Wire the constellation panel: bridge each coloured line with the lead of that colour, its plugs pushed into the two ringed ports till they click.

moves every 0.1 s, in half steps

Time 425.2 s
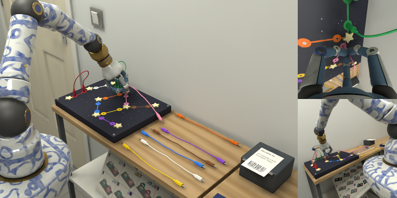C529 R470679590546588508589454501001t500492631i507503634m490503633e401577531

R498494499t500494500i499501496m501502496
R496490499t500485502i512509499m490508499
R491484498t500481503i516512499m486511500
R484474498500498500500t500486502i517511500m486510501
R480464500497494500500t500493500i509506501m492505501
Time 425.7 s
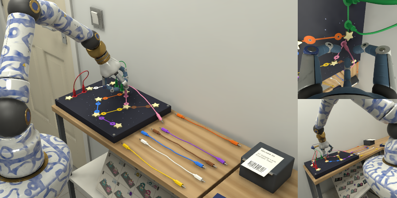C529 R468676590546588508589454501033t500475634i520512632m479512632e400575529

R482452494490482503500t500498499i504502500
R490446487482468504500
R513450472473448510500
R535460459466432512500
R563476442463420513500
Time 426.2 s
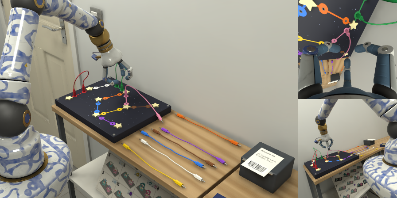C529 R469664584538592507583463542039t500472633i524514632m476514633e407567519

R580490432464414515500
R588498426467412518500
R589500427470410517500
R584510430475408517500
R576524434478410519500
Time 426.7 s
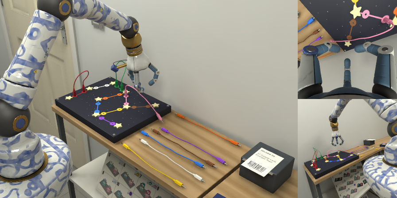C529 R492664563518598502517495598039t500472633i524514632m476514633e429567508

R565544443481414518500
R555558453485420516500
R539564467490436513500
R525560476493452510500
R514544485496470505500
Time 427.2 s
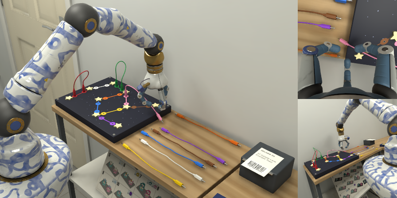C529 R503679553505600497459504591039t500472633i524514632m476514633e447577505

R509526492499486502500
R502510497
hold
hold
hold
R499506494505500504500t500507500i496498500m504498500
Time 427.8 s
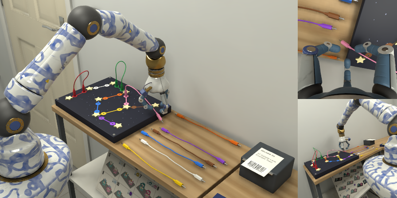C529 R503681552505600497456504590039t500472633i524514632m476514633e449579505

R498512489511500506500
R498516489512500504500i496498500m504497500
R496518495509500504500t500503500i496498500m504497500
R496518502t500502500i496498500m504497500
R498516503t500502500i496498500m505498500
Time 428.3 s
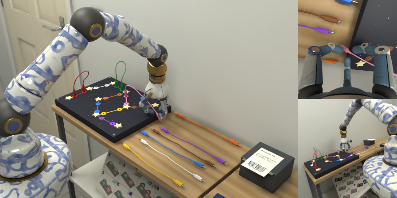C529 R502686551501600505456496590026t500480633i519511632m481510633e452579501

R496512505t500503500i496497500m505498500
R498508503t500504500i496497500m505498500
R500506503t500504500i496498501m504498500
R500506503t500504499i497499501m504498500
Rt500504500i497499502m504498501
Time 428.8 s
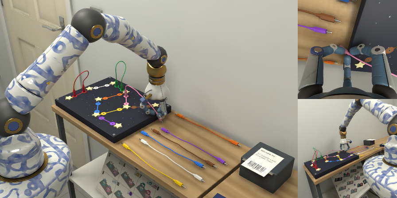C529 R502687552501600505456496590013t500485633i513507631m488507632e452580502

R500506500t500499500i497499502
Rt500499500m503498501
R500506500i497498501
R501500498i497498501m500501501
R502492497i496498501
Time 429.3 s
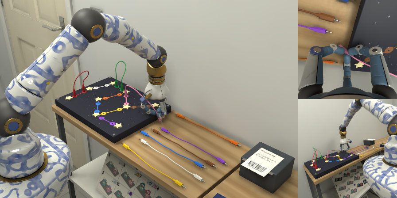C529 R502687552501600505456496590009t500484633i510505632m491505633e452580502

R502482497t500502499i499500499m502500499
R501472496t500505497i495498495m507496495
R502468494t500508495i492496492m511494492
R504468495
R502474497t500501500i495499498m505498497
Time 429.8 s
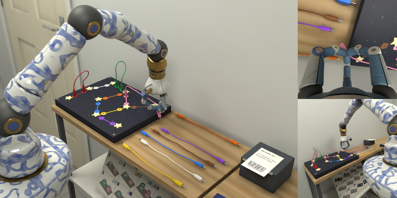C529 R502680551501600505456496590002t500490629i509503631m493503631e450577500

R501480498i496500498m504499498
R501488498
Rt500500501
hold
Rm505499498
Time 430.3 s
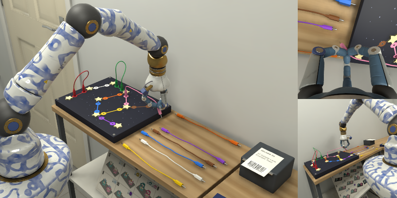C529 R503677551501600505456496590002t500490630i509503631m492503632e450576499

R498498499502500501500i495499498
R500484500506502502500
R499468502509504504500t500501500
R487452508517506508500m505498497
R471446519523506512500
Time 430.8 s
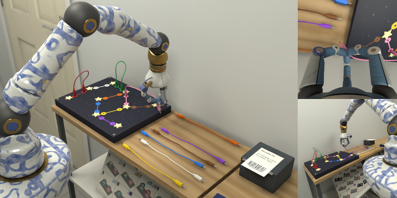C529 R501671552498599512458488590002t500490631i509503632m493503632e449573495

R445454537530508517500i494499497
R423470553534510521500
R407490565536510522500
R402506569534510521500
R416522560530510520500
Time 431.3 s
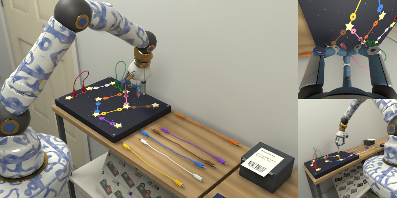C529 R483665565486591539469459586002t500490631i508503632m492503632e445567488

R435530544525508516500
R462530524517504510500
R482524511508502506500
R494516505
R499506502502500501500
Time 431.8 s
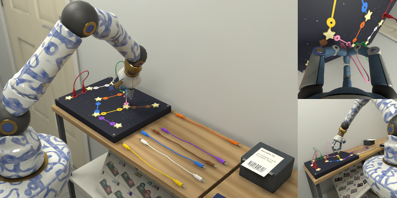C529 R471672574480582553478443579002t500490631i508503632m492503632e450570486

hold
hold
R500508500498500496500
R497516500496500495500
R497516500498500496500
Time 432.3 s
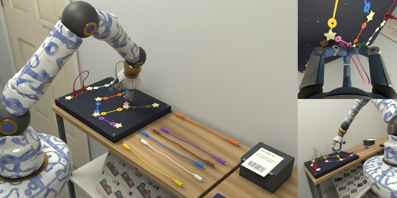C529 R471673574481583553477444580002t500490631i508503632m492503632e450571487

R500514500
R500512500
R500510500
R500510500
R500508500
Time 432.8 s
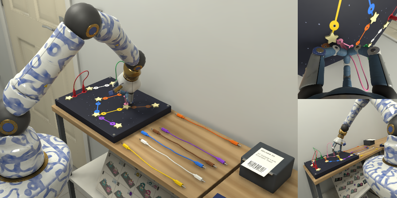C529 R471677574482583552477445580002t500490631i508503632m492503632e452572487

R500506500t500501500m506498497
hold
Rt500502499i493498496m507497496
Rm508497495
Rt500503499i492497495m508496495
R498510499494500498500t500503498i491497494m509496494
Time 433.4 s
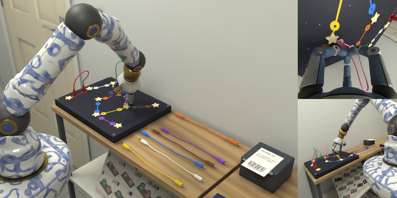C529 R471677574482583552476445580001t500491631i508503632m493503632e452572487

R499516502490500497500t500504498i490496494m510495494
R499518502488500496500i490495493m511495493
R500518500488500496500t500504498i489495493m511494492
R500524500t500504498i488494492m512494492
R499528502496500499500m512493491
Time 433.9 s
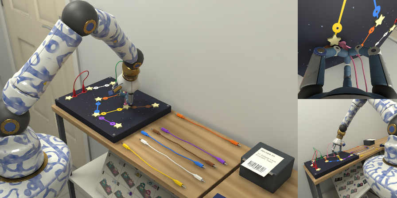C529 R471679574484588546475452584001t500493629i509505632m492504632e449572493

R500528500
R499524502
R499522502
R499516502
R499508502
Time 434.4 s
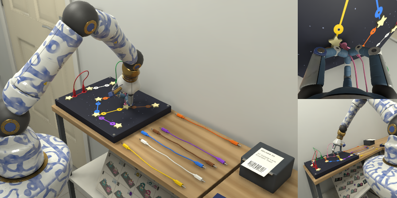C529 R471680573485588545475452584001t500493629i509505632m492505632e449572493

R499502502
R499500502
R499500502
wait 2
R499500502t500502498i490496492m510495492
R500498500t500494501i500501497m500501497
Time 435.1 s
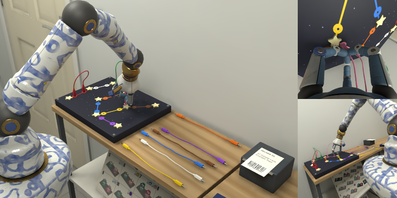C529 R471680574484588545475453585001t500491630i509503633m492503633e449572493

R501494498t500484503i511508499m488508499
R503486492t500482503i515511500m484511500
R504472485499502502500i515510501m484510501
R506458479499506504500t500494500i508505501m491505501
R507436480497520510500
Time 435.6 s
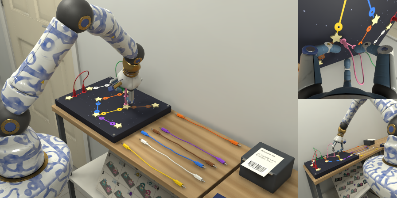C529 R472673570484588545479453586039t500473633i524514632m476514632e446569490

R505414484493536520500
R503396490489554532500
R504386491486568542500
R511396476485576546500
R516416455484580548500
